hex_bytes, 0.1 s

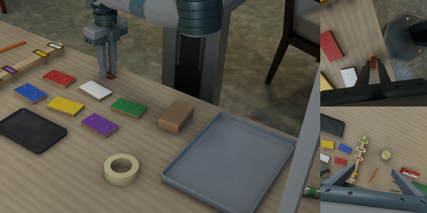R -534 476 1156, 0 100 0, -92 0 39, 128. L -139 721 1161, 0 100 0, 70 0 71, 24. Camera 733, 2 59 81, 100 -3 0

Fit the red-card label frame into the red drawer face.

8008008008008008000007FF7FE7DA800800800D4D
